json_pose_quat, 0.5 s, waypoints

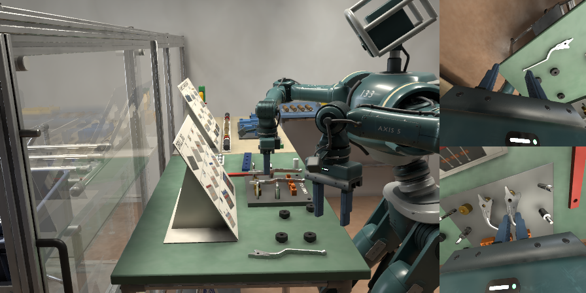R 386 -145 66, 1 0 -100, -5 -100 0, 12. L 297 402 134, -1 0 -100, 63 -77 0, 56. Base. Camera 505 1224 493, 3 -97 -24, -100 -2 -4
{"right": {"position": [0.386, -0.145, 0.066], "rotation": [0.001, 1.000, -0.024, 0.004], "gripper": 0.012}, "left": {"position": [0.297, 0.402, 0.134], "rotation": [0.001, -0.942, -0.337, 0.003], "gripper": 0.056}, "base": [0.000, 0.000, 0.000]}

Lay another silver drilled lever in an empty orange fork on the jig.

{"right": {"position": [0.386, -0.145, 0.056], "gripper": 0.000}}
